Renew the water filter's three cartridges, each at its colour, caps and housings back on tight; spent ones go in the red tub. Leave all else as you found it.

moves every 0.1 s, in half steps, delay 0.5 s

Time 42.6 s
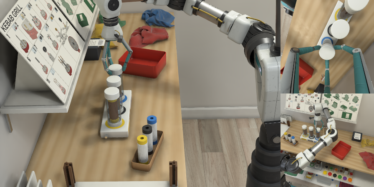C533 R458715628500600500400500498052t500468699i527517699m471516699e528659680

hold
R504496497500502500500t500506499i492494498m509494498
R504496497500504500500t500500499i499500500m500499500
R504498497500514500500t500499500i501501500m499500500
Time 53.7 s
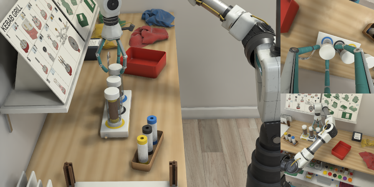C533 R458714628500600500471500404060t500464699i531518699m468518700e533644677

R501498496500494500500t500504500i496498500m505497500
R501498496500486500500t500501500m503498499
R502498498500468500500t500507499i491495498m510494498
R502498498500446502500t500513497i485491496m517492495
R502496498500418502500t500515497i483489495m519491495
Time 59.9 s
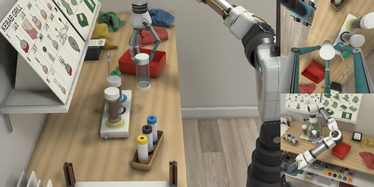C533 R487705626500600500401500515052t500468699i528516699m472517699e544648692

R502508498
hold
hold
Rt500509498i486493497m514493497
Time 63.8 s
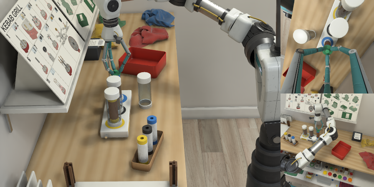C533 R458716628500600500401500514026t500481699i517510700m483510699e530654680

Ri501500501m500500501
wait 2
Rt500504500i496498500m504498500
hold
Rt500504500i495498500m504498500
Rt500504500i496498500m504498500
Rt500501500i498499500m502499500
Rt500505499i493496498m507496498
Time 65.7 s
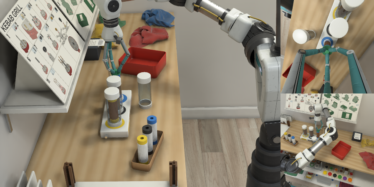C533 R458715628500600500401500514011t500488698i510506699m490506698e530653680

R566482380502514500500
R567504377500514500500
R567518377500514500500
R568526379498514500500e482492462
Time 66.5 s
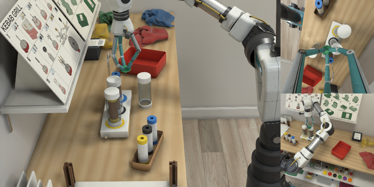C533 R471700604500600501403499524011t500488698i510506699m490506698e529643670

R561536388500514500500
R553534404498512500500
R540526430498510500500
R526518458
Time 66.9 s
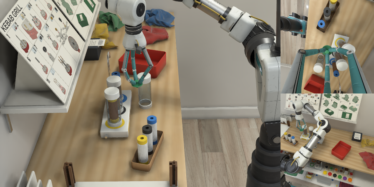C533 R483706584500600500405500532011t500488698i510506699m490506698e526641662

R513510478
hold
hold
Rt500508498i489493496m511492496
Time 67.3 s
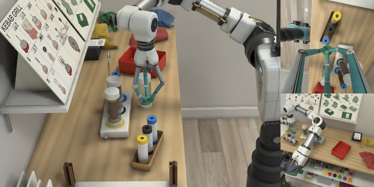C533 R492712566500600501408500539011t500488698i510506699m490506698e522640651

hold
hold
hold
hold
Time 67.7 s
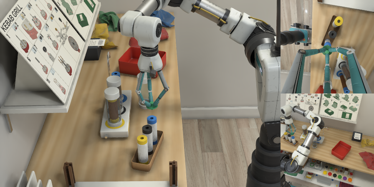C533 R495714563500600500409500541011t500488698i510506699m490506698e521641647

R501516496
R499534494e494512499
R499548494
R499550496
R502542498
R502534498
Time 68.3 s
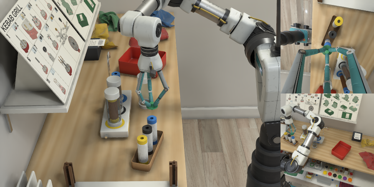C533 R495714563500600500409500540011t500487699i510506699m490505699e521641647

R502528498
R502524498
R502516498
hold
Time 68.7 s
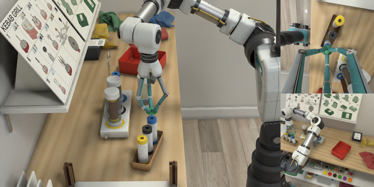C533 R494721562500600500409500540011t500487699i510506699m490505699e520643647

hold
Rt500507498i492495497m508495497
Rt500502499i497498499m503498499
Rt500499500i501500500m499500500
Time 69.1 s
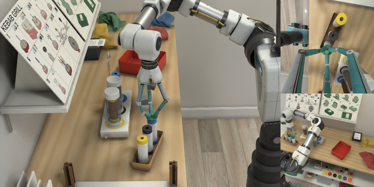C533 R494727562500600500409500540011t500487699i510506699m490505699e519646647

Rt500499500i501501500m499501500
Rt500498500i502501500m498501500
Rt500497500i502501500m498501500
Rt500494500i506504500m494504500
Rt500486501i513508501m487508501
Rt500482501i517510501m483510501
Ri515509501m485509501
Rt500498500i504502500m490506500
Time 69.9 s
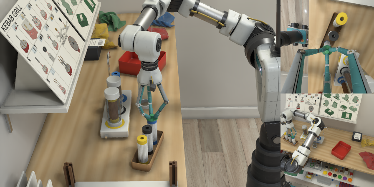C533 R494727562500600500409500540015t500485699i511506698m488506699e519646647

Rt500504500i498498500m495503500
Ri496497500m499501500
Rm505497501
Rm507496501
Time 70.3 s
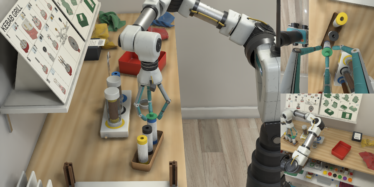C533 R494727562500600500409500540049t500468699i526515699m474515699e519646647

Rm507496500
hold
Rm503499500
R502496498m501499501
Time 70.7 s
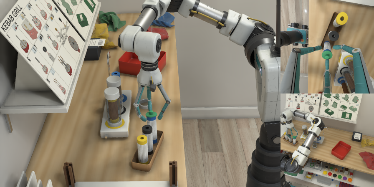C533 R494728562500600500409500540053t500470699i526515699m467519699e518646647

R502480498
R500460502m499500501
R487438524m499501500
R475424552m499501500e524476541
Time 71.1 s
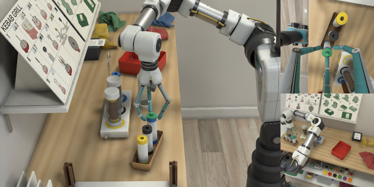C533 R494727562500600500409500540046t500470699i526515699m475514699e519646647

R459428581e527484559
R450440600500502500500e528492569
R443452609e526502569
R441456613e525504563
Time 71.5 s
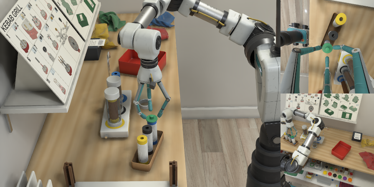C533 R494724562500600500409500541045t500470699i526515699m476514700e519645647

R441458613e525506559
R441458613e524506553
R441460613
R441460613
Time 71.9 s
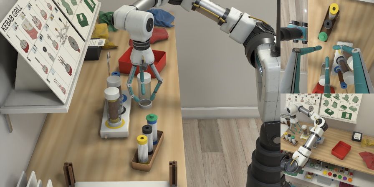C533 R487713576500600500409500541046t500470699i526515699m475514700e523642656

R441460613
R441462613
R445484609
R450514600e506522527
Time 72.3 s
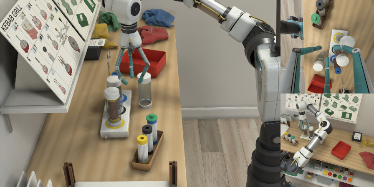C533 R476706595500600499409500541046t500470699i526515699m475514700e527643666

R460560576e502534530
R475594550e498544531
R489606524e496550529
R497598507e495546523
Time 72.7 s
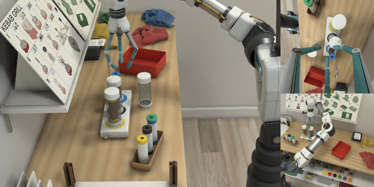C533 R465700614500600499409500541046t500470699i526515699m475514700e530644673

R502568500e494532513
R504542497e497520508
hold
hold
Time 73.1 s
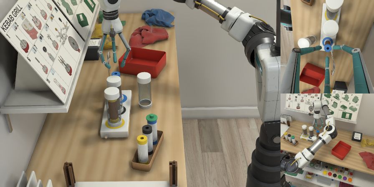C533 R458710627500600500409500541046t500470699i526515699m475514700e531649677

R501500496
hold
hold
hold
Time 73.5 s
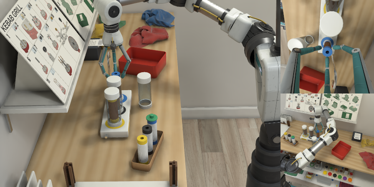C533 R458722628500600500409500541046t500470699i526515699m475514700e530654680

Rt500503500i498499500m503498499
Rt500505500i493496500m505497499
Rt500505500i496498500m505497500
Rt500505500i496498500m504498500
Rt500505500i496498500m503498500
Rt500502499i495498499m504498499
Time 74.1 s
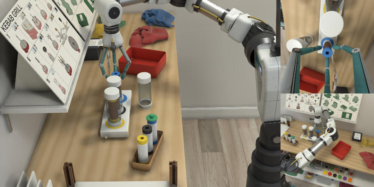C533 R458722628500600500409500541046t500471699i526515699m475514700e530655680

Rt500506498i491495497m509495497
Rt500508497i488493496m512493496
R502496500
R504486497
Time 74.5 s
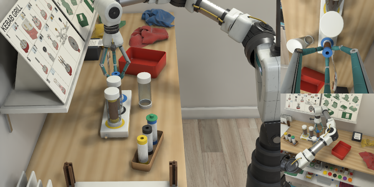C533 R458722628500600500409500541034t500477699i521512699m480512700e530655680

R504474497i489493496m512493496
R502464498t500508498
R502456498i488493496m513493496
R504436501
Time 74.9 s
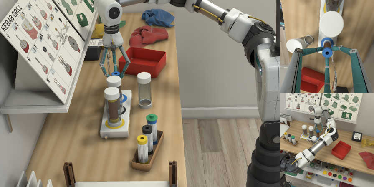C533 R458723628500600500409500541031t500478699i519511699m481511699e530655680

R507412509i488492496
R514394528
R523392551
R532412584500502500500e543472534
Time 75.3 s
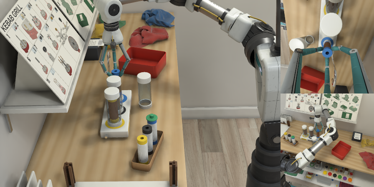C533 R458719628500600500409500541031t500478699i519511699m481511699e530653680

R542440607
R548476622
R551502628
R551518630
